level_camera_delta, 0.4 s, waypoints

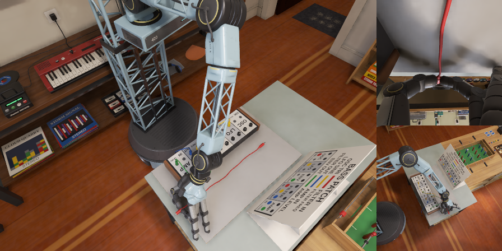R -85 963 260, -39 84 -38, 64 -6 -77, 4, tips 0 -16 158, 30 121 160, 0 11 160, -30 118 162. Base. Camera 1787, -5 82 57, 100 6 0

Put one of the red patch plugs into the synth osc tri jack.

R505472493499500501496t500506497i500492506m500491495r500491506 B500500500
